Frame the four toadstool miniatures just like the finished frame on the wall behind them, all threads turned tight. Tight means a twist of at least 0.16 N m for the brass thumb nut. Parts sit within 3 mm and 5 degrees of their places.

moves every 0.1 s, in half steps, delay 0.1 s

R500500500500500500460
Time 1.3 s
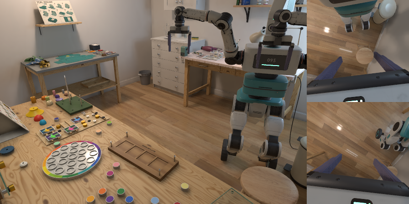C526 R544584632500600500593500463128e608532595 L660590532500600499593500463128e734536536

R505494509503500497460
R512482521509500495460
R526466540517502492460
R539448559524504487471
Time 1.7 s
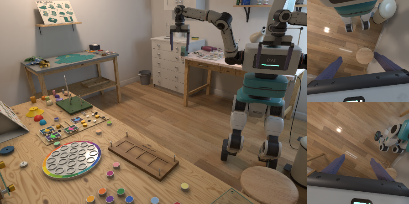C526 R549579638505599509593499462088e608532595 L660590532500600499593500463128e734536536

R553438568528504482500
R559436569531504479500e497498507
R563432564532504477500
R568432557530506477500
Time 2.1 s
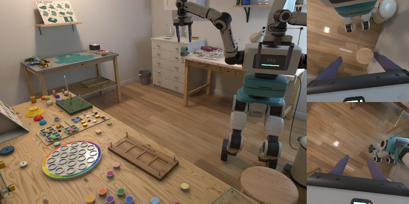C526 R562564653521593531591494458073e607532597 L661590532500600499593500463128e734536536

R575434547529508476500
R581434539528508473500
R585436526528510473500e510504483
R588440514525512474500e515504476
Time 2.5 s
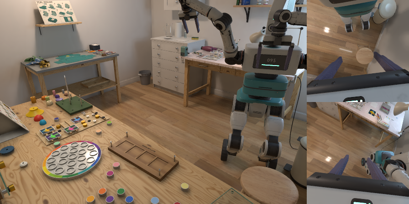C526 R578551660538581546586487451073e608533594 L660590532500600499593500463128e734536536

R594444497521516472500e512510468
R594448481520520472500e502524457
R593454465517522473500e465560442
R590460447514524474500e433592439
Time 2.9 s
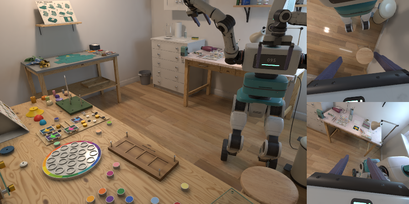C526 R599539657559564550575479437073e607539584 L661590532500600499593500463128e734535536

R581468429513528475500e408614456
R573474417512530479500e396622483
R560480406511532481500e387624521
R548486399510534483500e393612552
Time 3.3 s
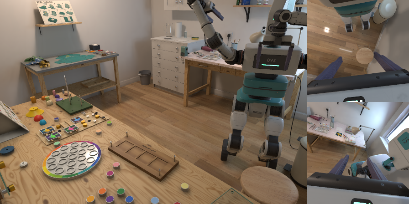C526 R615533639578549540556475421073e586564580 L660590532500600499593500463128e734536536

R535492393509536484500e404594580
R522496389509536489500e425572589
R507500389509538491500e441548596
R496506388510538493500e456528592
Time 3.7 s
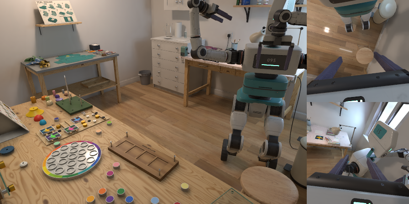C526 R621532611591539517527479406073e569580598 L660590532500600499593500463128e734535536

R483510391509538495500e468514595
R473514395507536499500e478498591
R465520407505534502500e488486576
R462524419506532505500e495480570
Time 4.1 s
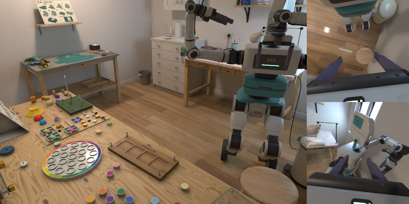C526 R615536589592539497503485401073e564580615 L660590532500600499593500463128e734536536

R460526429504528506500e498478556
R458530437503526508500e502478549
R457536445504524511500e505476546
R454538451503522512500e506480536
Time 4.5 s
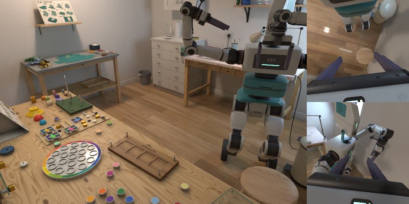C526 R607543577588545483487487402073e565575626 L660590532500600499593500463128e734536536

R450546451504522515500e505484527
R443560452504524520500e505486527
R434572457504524524500e504494524
R430582466507524527500e500500520
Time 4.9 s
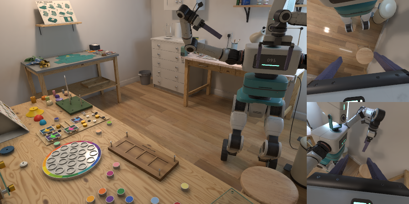C526 R592558565574559469471488405073e566572632 L660590532500600499593500463128e734536536

R428588476510522531500e499506517
R427592487511518534500e499510517
R428594498514516533500e498514519
R429594507516514533500e497518521
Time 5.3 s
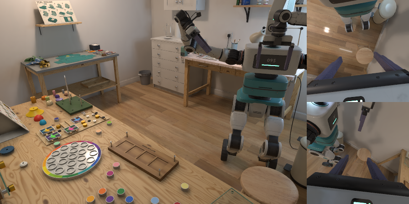C526 R576578563553578467461488409073e565575636 L660590532500600499593500463128e734536536

R430596514518512532500e496520518
R431596521519512531500e496524518
R430594528519510531500e497528521
R430590532521510531500e498526519
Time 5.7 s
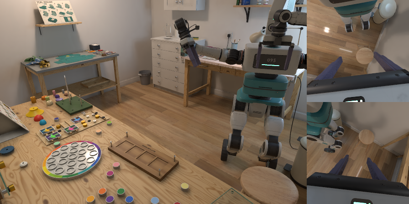C526 R560600568530592476456491411073e565580640 L660589532500600499593500463128e734535536

R432588537523510530500e500526520
R433588542524508529500e501522518
R434582543523508526500
R442570540521508523500
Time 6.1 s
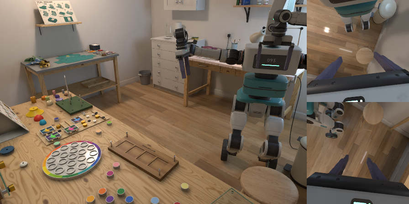C526 R547617576511599490452497412073e565586644 L660590532500600499593500463128e734536536

R454558534518506519500
R469540525513504515500
R480524515507502508500
R491510505503500503500
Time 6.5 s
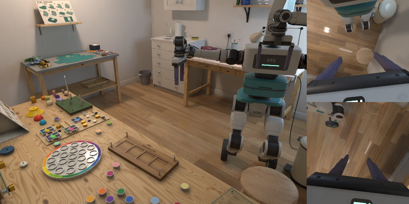C526 R539626582501600500449500414073e565589646 L660590532500600499593500463128e734536536

hold
hold
hold
B500500499
B500500494
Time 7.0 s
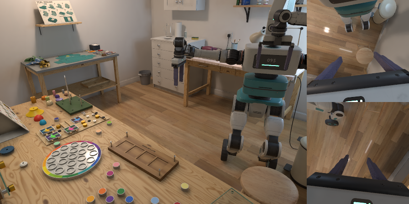C526 R539627583500600500449500414073e565589647 L660590532500600499593500462128e734536536

B501500487
B502500479
R499500502 B503500471
B503500464
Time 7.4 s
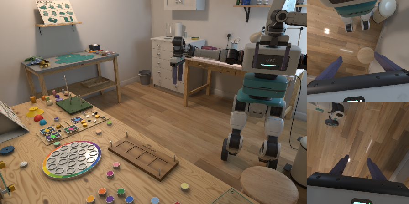C526 R537626592500600500444500417073e567589654 L655590534500600499590500457128e729536534

R501500503 L499500502 B504500457
B504500450
B505500444
R499500502 B505499440
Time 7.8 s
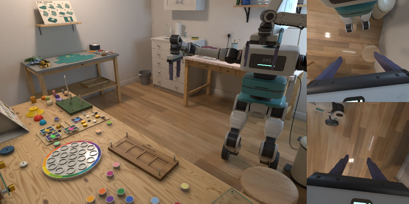C526 R535626615500600500432500426073e573589673 L642590540500600499583500444128e715536529

L498500499 B506499435
R499500502500502500500 B506500430
B506500426
B506500423
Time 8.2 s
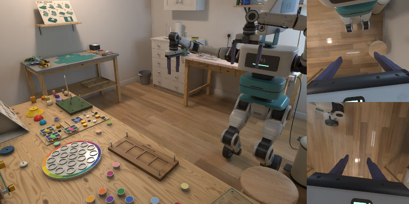C526 R537626649500600500418500443073e587589696 L626590552500600499569500427128e694536525

L499500502 B507499421
B507499420
B507499420
B507500419
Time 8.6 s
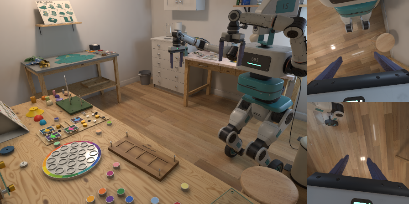C526 R548626685500600500406500465073e609589719 L611590570500600499549500413128e670536527

B507500420
B507500422
B506499424
B506499427
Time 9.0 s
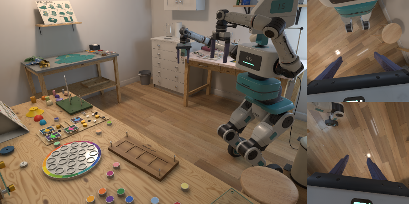C526 R568626718500600500401500489073e635589736 L601590591500600499526500403128e648536534

B506500431
B506500435
L501500498 B505500440
B505500446
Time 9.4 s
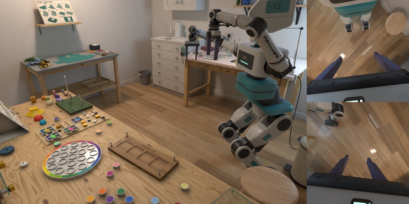C526 R591626740500600500400500510073e660589744 L596590609500600499506500400128e631536544

B504500452
R498500499 B504500458
B503500465
R498500499 B502499473
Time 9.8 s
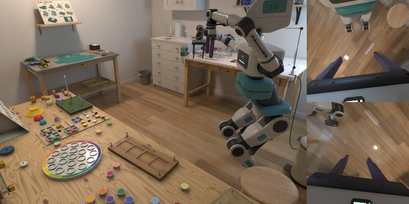C526 R607626752500600500403500523073e676589747 L596590621499600500492500400128e622536552

L499500497 B501499480
B501500488
R499500497500498500500
B504500503
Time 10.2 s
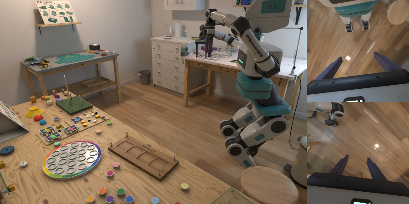C526 R612626755500600500403500526073e681589747 L596590625499600500488500401128e619536555

B510500511
B517500519
B523501527
R496500498 L499500497 B529501534
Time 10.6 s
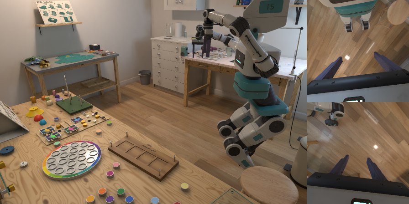C526 R598626751499600500402500521073e667589747 L588590621499600500494500400128e615536552

B535501541
B541502547
B547503554
R498500499 B552503559
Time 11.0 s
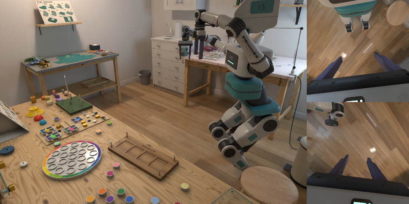C526 R560626737500600500400500506073e629589744 L570589607499600500508500400128e606536542

B555503564
R498500499 B559503569
B562504573
B565505576
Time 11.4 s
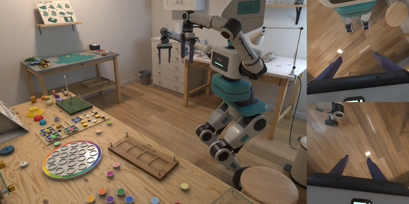C526 R509627708500600499401500485073e575589728 L546589582499600500529500404128e596536527

B567505578
L501500498 B569505580
B569505581
B569505581
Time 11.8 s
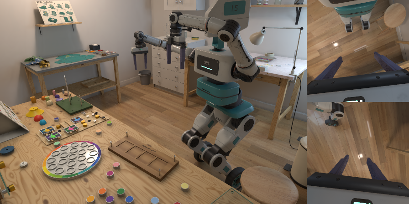C526 R459627660500600500408500461073e518589697 L527590548500600499552500414128e588536507

B569505580
B568505578
B566505576
B563505574
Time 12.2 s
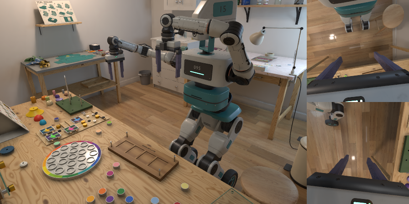C526 R423627603500600500420500440073e472589652 L516590510500600499571500430128e586536485

B560504570
B556503566
B552503561
B548503556
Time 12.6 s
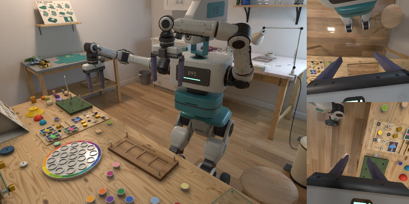C526 R405627548500600500434500425073e442589607 L514590477500600499584500446128e588536467

B543502549
B537501543
R501500503 B531501536
B525501529
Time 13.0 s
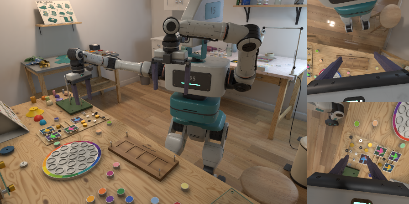C526 R399627511500600500445500416073e427589574 L517590455500600500591500458128e591536455

R501498503 B518500522
L499500502 B512500514
R498500504
L499500502 B507500494
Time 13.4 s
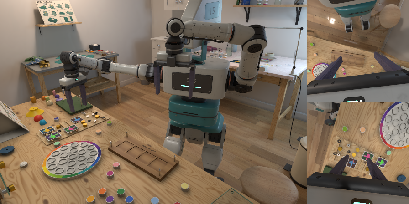C526 R398626499500600500449500414073e423589563 L519590448500600500592500462128e593536451

B520499479
R497502501 L496500498 B536499463
B547498450
L498502499 B552498444
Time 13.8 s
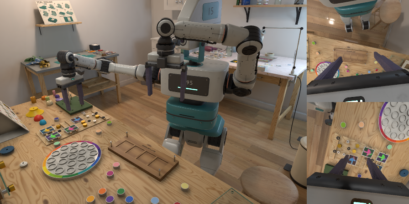C526 R388626504500600500439500421073e422589564 L501589439500600499587500451128e578536436

R499500502 B552497445
B546498451
B535499463
B520499479
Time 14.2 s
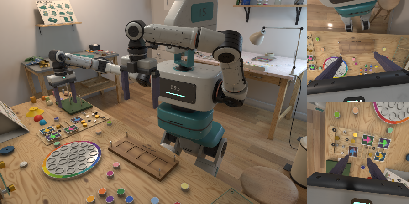C526 R377627511500600499429500430073e419589566 L481590430500600500580500439128e554536416

R503498499
L504498502
hold
hold
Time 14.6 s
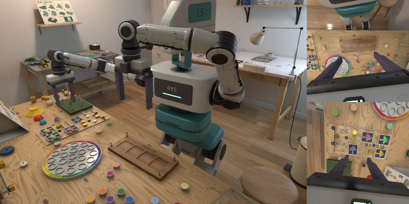C526 R377626511500600500428500430073e419589566 L481590431500600499579500439128e553536415

hold
hold
R498504486 L511500490500498500500
R493508468 L525498478500494500500
